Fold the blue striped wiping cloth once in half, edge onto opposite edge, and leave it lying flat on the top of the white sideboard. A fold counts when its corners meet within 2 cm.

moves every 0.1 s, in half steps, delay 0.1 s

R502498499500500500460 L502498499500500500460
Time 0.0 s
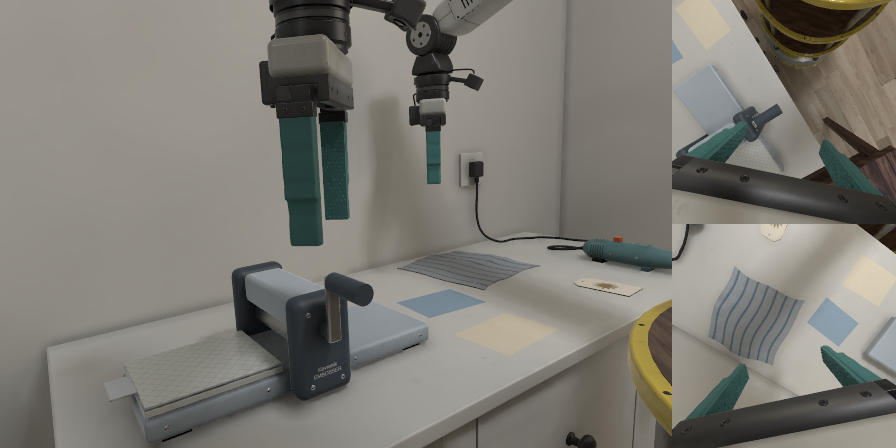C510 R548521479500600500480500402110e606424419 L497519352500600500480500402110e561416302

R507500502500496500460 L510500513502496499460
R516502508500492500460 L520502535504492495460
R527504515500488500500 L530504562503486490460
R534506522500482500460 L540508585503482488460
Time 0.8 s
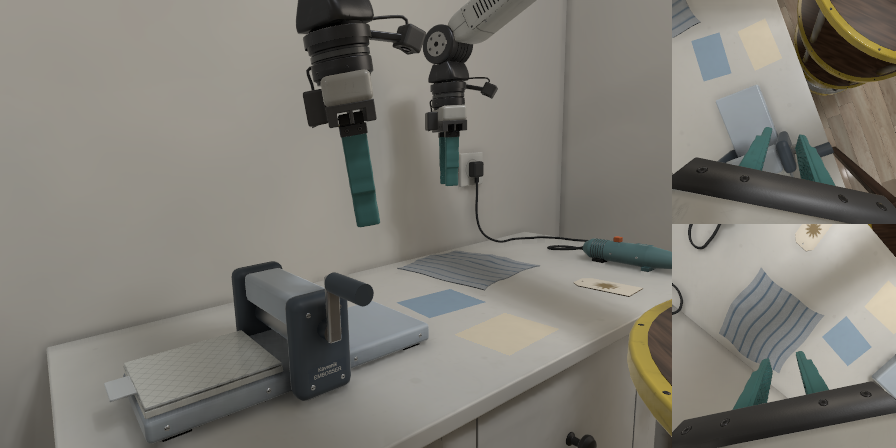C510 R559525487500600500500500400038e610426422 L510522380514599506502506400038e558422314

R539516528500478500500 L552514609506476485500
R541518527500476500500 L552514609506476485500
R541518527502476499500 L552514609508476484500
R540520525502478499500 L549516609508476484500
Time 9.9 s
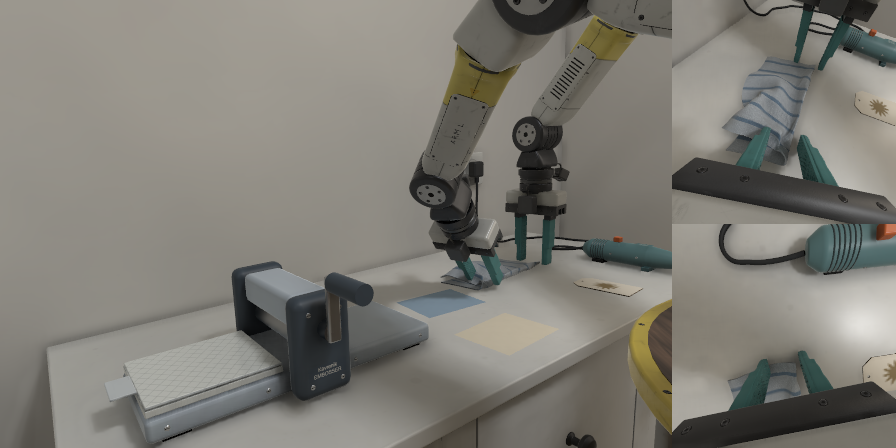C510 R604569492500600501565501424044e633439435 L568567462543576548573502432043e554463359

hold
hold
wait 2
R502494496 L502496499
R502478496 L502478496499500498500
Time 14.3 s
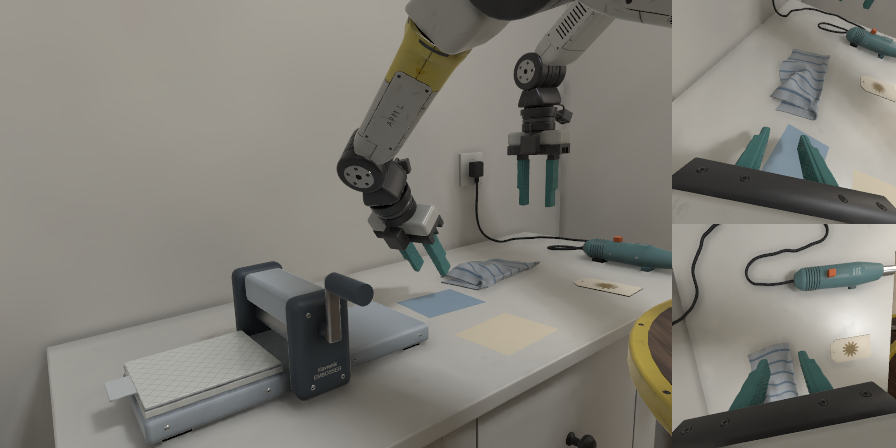C510 R605538491500600500565500424044e633425420 L541558452544576547573500432044e545462351

R499498498500500500460 L503498500498500504460
R492498503500500500460 L507500510497500510460e511500511
R489502509500500500460 L513500520496500518460
R483506511 L514502527492498526500
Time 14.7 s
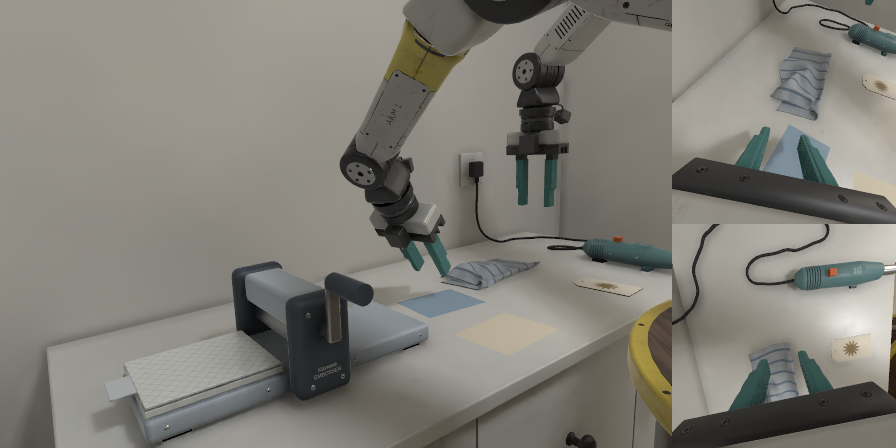C510 R604538492500600500565500424036e633426422 L542559454540579546573502432044e546461352

R478512514500500500474 L517502535490498530500
R477518516 L517502538490500533466
R475526517501502502500 L515504539491500535500
R477532516e496532534 L517504538491498535500
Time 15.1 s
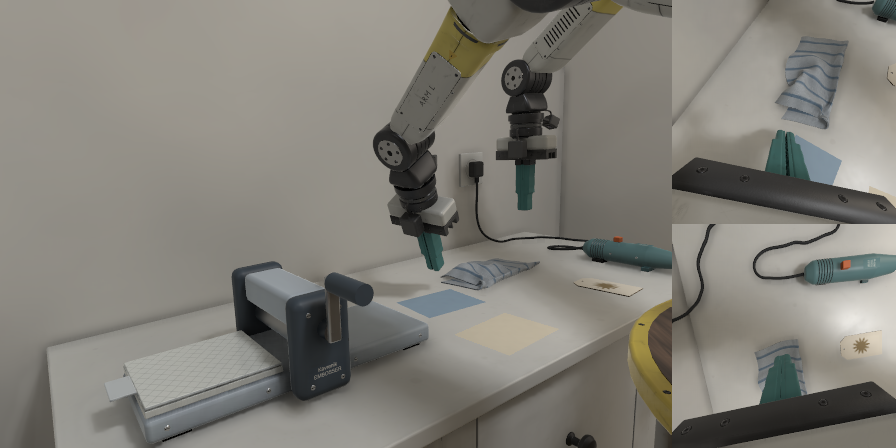C510 R599542496500600499565499424000e631430427 L545560462521589540572514432000e562459362

R477540516 L517504538490498533500
R478546517 L517504538490500533500
R475552517502500499500 L517506538491500535500
R477554516 L515506536491500535500
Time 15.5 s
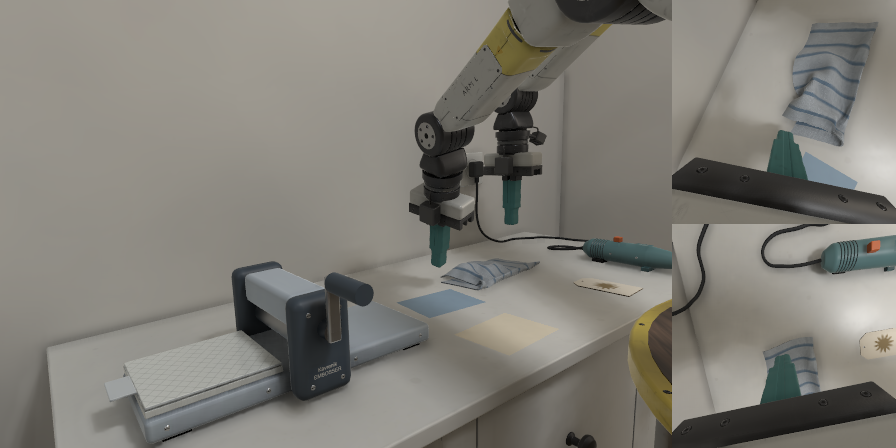C510 R593552500500600500565500424000e628438435 L549561471497594533567526430000e580464372

R480552513 L514504532492498529500
R485544509 L513502523494498522500
R491530505 L508502514497500515500
R496512501 L504500505499500508500
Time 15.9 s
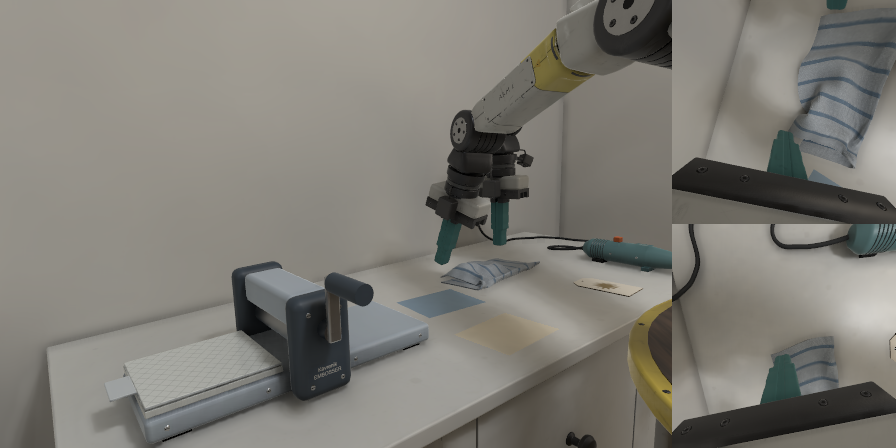C510 R589562503500600500565500424000e626443440 L551562477480594529562535429000e590471377

L502498499500500503500
hold
R503498498500502500500
hold
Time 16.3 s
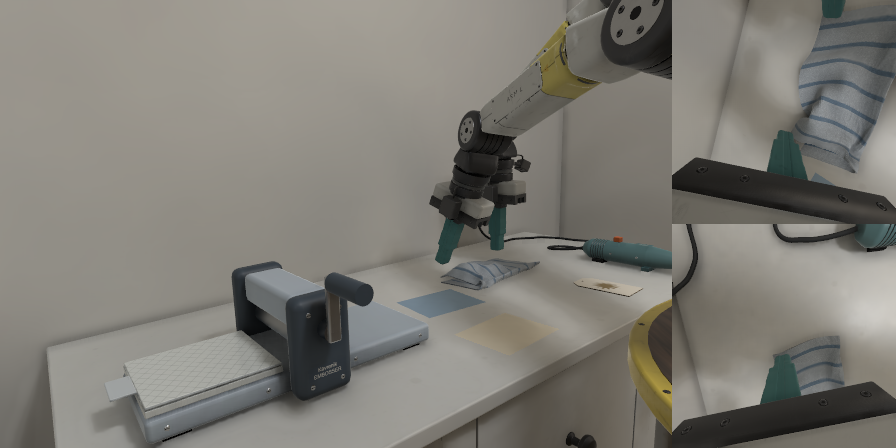C510 R588564503500600500565500424000e625445441 L552563478477593528560536429000e592473378

hold
R500510497 L500510497
R500522497 L500522497
R502526499 L500528497e488522504
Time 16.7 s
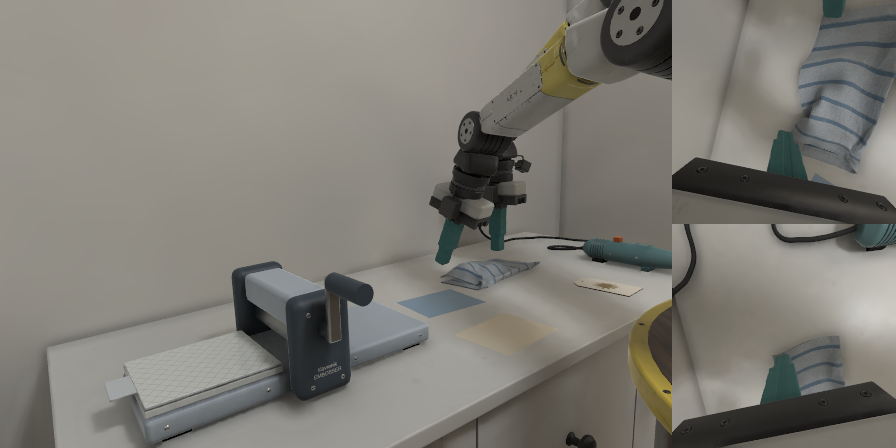C510 R589566503501600500564500423000e625446442 L551564478477593528560536429000e592475379

R503520498 L502524496e485520504
R500514497 L502516496e491518505
R500510497 L503512498
hold
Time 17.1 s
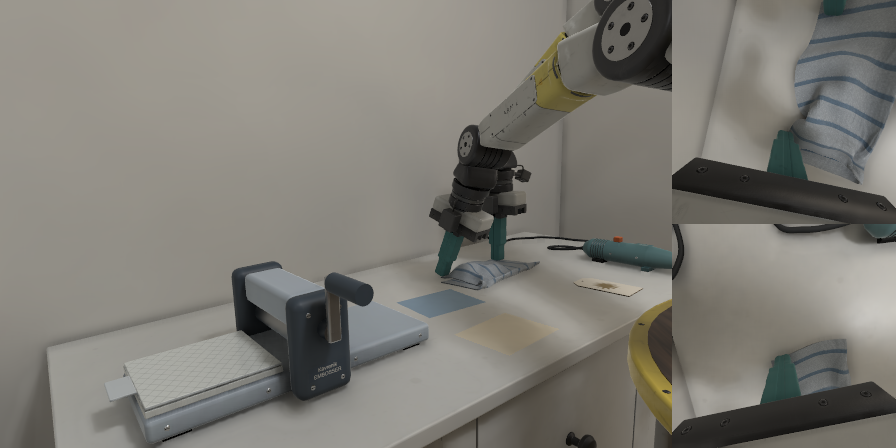C510 R589570503501600500564500423000e625448443 L552570478477593528560536429000e590477379

hold
hold
L498502494
L493502490
L489502486
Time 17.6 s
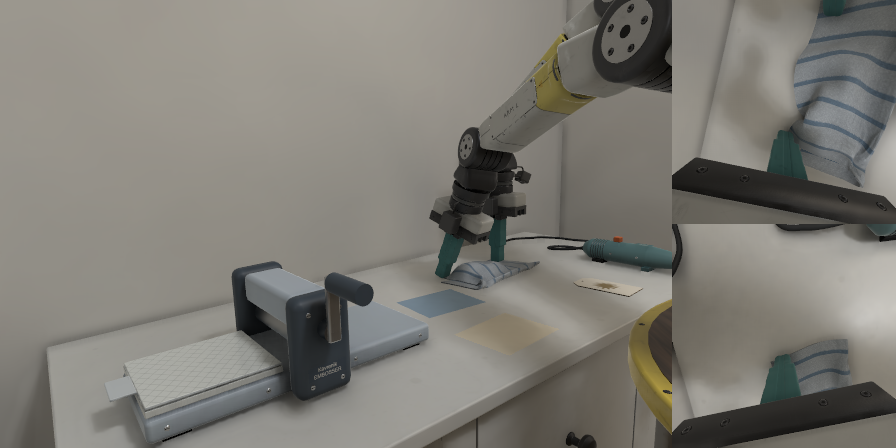C510 R589570503500600500564500423000e625448443 L551570478477593528560536429000e590476379

L488502484
L488502484
L487502483
L488502484
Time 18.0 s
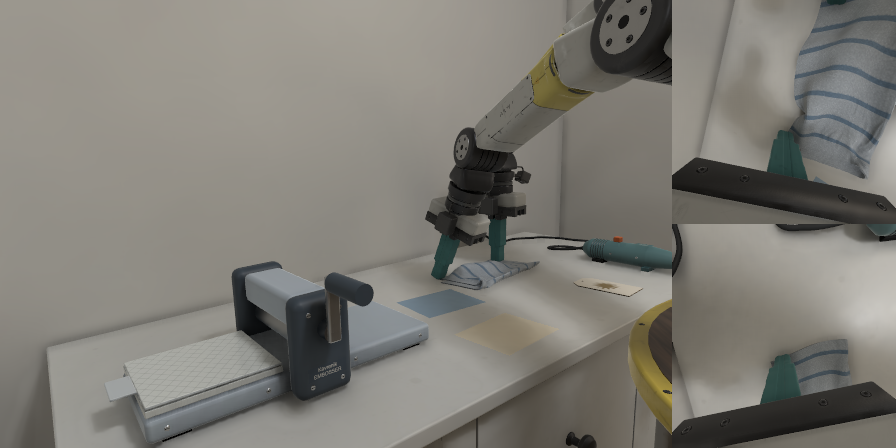C510 R589570503500600500564500423000e625448443 L549570476477593528560536429000e589474378

L490502487
L494502492
hold
hold
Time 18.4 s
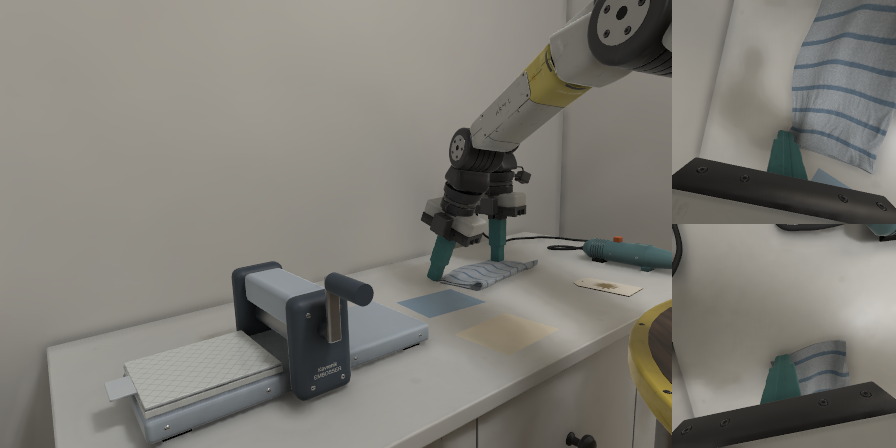C510 R589570503500600500564500423000e625448443 L546570474477593528560536429000e588473377

hold
L502502493
L504502489
L507502487
L507502487
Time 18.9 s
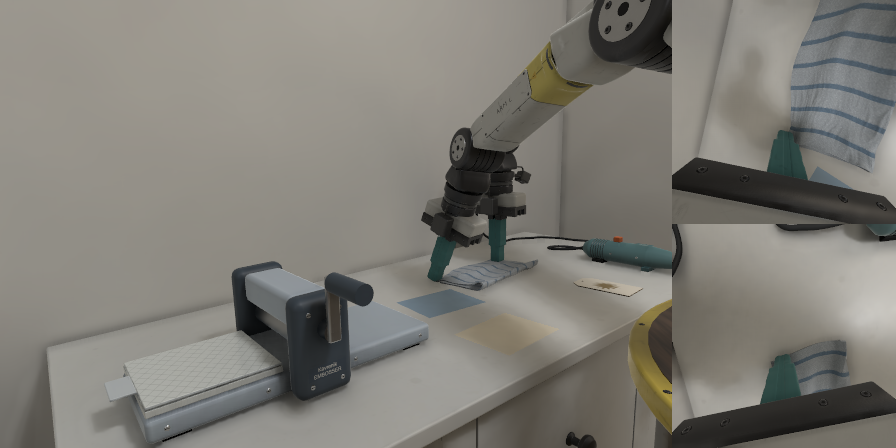C510 R589570503500600500564500423000e625448443 L547570473477593528560536429000e588471377

L507502487
L506502488
L505502491
L502502493
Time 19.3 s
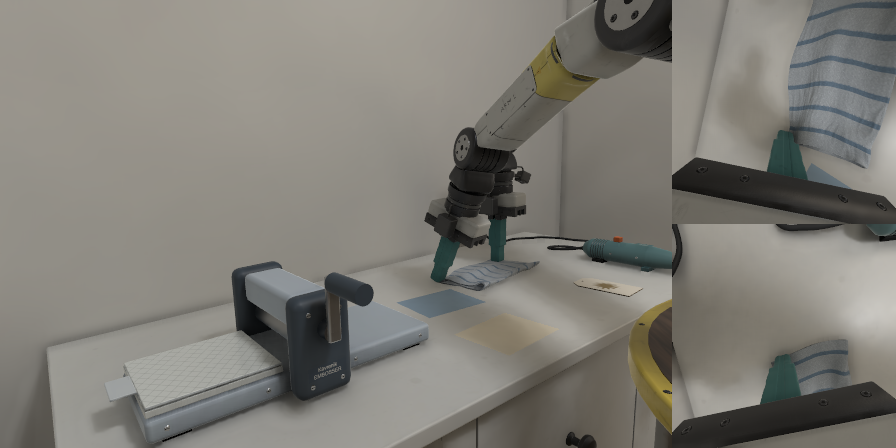C510 R589570503500600500564500423000e625448443 L548570472477593528560536429000e589469376

hold
hold
R500492497 L502492496
R500482497 L502482496
R502468499 L500466497
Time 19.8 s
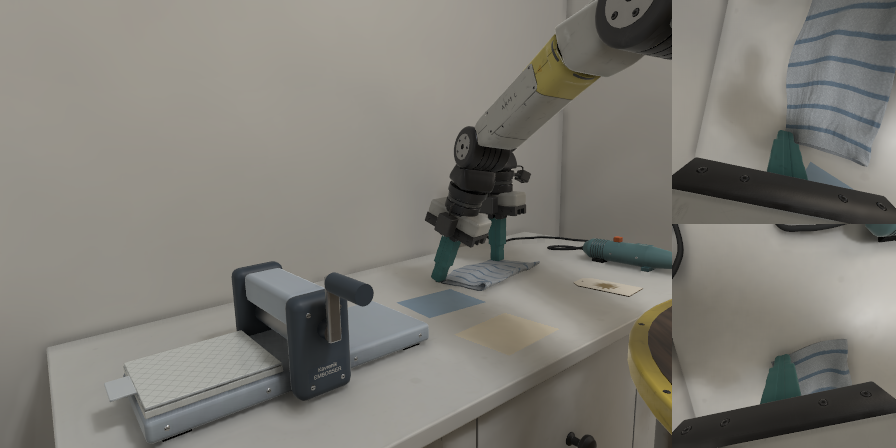C510 R588569503501600500564499423000e625448443 L548569471477593528560536429000e589468376

R503460498 L500458497
R502470496 L500470497
L502490496
hold
